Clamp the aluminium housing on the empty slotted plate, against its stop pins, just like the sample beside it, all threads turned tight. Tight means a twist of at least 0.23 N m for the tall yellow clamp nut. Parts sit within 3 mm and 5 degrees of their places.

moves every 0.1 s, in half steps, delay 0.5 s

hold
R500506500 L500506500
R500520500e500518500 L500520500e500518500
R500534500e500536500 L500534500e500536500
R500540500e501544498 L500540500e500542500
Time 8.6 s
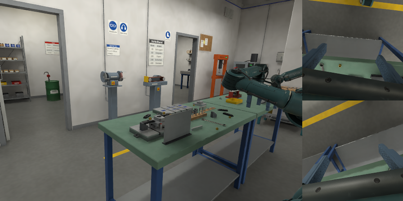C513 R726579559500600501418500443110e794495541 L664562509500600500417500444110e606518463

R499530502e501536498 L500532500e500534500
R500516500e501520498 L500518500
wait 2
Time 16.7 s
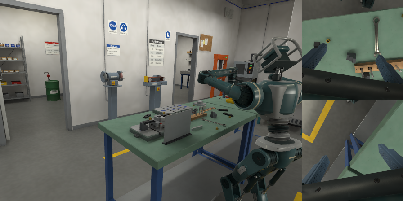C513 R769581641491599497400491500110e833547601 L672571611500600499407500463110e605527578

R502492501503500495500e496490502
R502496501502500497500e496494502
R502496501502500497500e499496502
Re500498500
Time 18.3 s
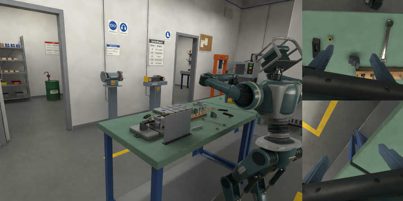C513 R769577642500600500400500498110e831543604 L678585619500600499415500448077e610532584

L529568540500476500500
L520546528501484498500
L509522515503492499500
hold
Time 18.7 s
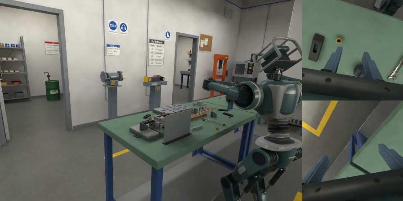C513 R769577642500600500400500498110e831543604 L685602629500600499427499432045e620542592

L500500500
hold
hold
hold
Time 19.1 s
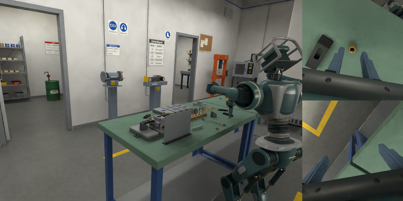C513 R769578642500600500400500498110e831543604 L691617637500600499440499420036e629550597

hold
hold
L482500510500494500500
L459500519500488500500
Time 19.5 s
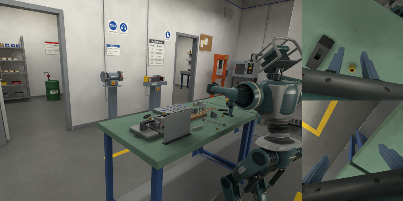C513 R769578642500600500400500498110e831543604 L691618638500600500441500419036e630551597

L436500528498482499500
L426498533498478499500
L434498528500480500500
L451500520500486500500
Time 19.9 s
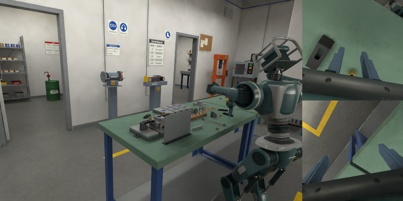C513 R769578642500600500400500498110e831543604 L691618638500600500441500419036e630550597

L475500512500492500500
hold
L500500500
hold
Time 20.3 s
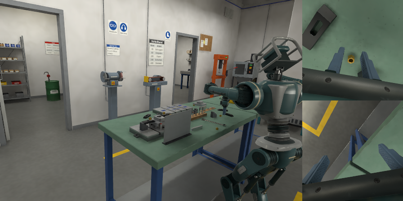C513 R769578642500600500400500498110e831543604 L680618643500600499451499413036e624551595

hold
hold
L500512500502496501500
L500524500502492501500
L500530500500490500500
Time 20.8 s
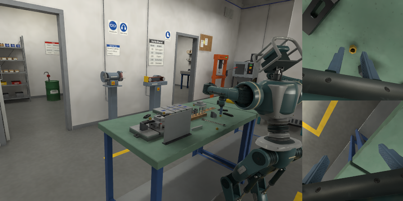C513 R769578642500600500400500498110e831543604 L673618646500600499458499409036e621551593

L502528501500492500500
L502516501
L500506500500498500500
hold
L500500500500500500464
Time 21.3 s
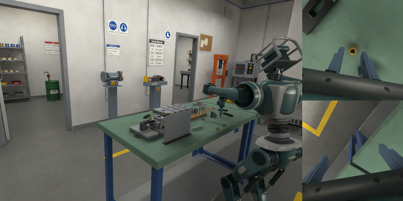C513 R769578642500600500400500498110e831543604 L673620646500600500460500408036e621552593

hold
hold
hold
hold
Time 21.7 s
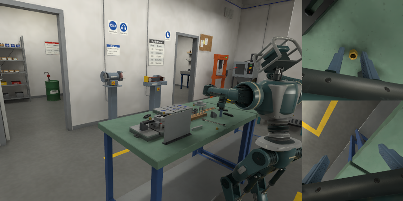C513 R769578642500600500400500498110e831543604 L673624646500600500463500407036e622554594

hold
hold
hold
L498472499
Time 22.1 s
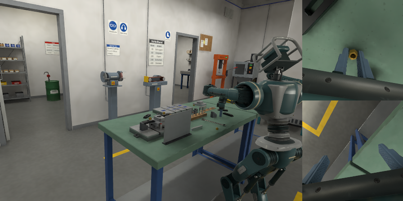C513 R769578642500600500400500498110e831543604 L673624646500600500464500407017e622554594

L498440499
L490408501e487444491
L475392498
L439400498
L406428498
L381464498
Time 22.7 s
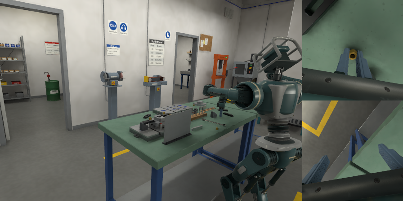C513 R769578642500600500400500498110e831543604 L673622646500600500464500407016e622553593

L371488499
L367500499
L367502499500498500500
L367502499
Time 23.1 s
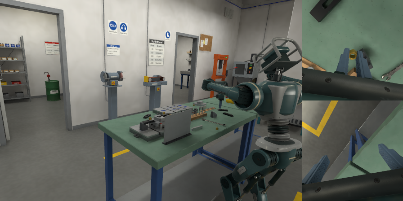C513 R770577642500600500400500498110e831544604 L667602646500600500464500407016e617541590

L367504499
L373520500
L386544499500500500500e483516482
L416578500
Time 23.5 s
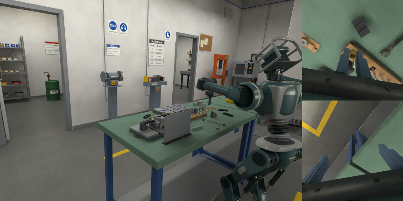C513 R769577642500600500400500498110e831544604 L644597646500600500464500407016e604540581

L451602501
L480598501
L494570501
L500536500
